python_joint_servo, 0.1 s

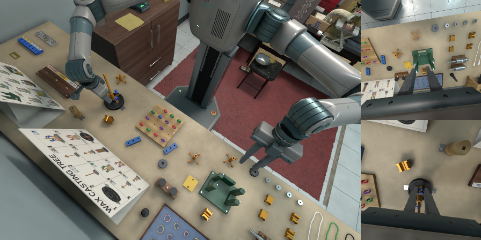R joints 79 33 -86 79 -91 95 46, 657 -230 917, -22 -2 -98, 0 -100 2, 21. L joints 98 71 -84 108 -93 89 -142, 604 454 1120, 26 0 -97, 0 100 0, 35. Torso joints 759. Base. Camera 906 287 1696, -44 -18 -88, -58 81 12
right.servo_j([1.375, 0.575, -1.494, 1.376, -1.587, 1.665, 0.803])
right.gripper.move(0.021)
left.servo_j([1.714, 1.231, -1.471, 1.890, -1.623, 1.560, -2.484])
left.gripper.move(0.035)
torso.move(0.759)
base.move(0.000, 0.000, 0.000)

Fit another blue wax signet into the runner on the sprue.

right.servo_j([1.375, 0.573, -1.495, 1.372, -1.588, 1.665, 0.801])
right.gripper.move(0.035)
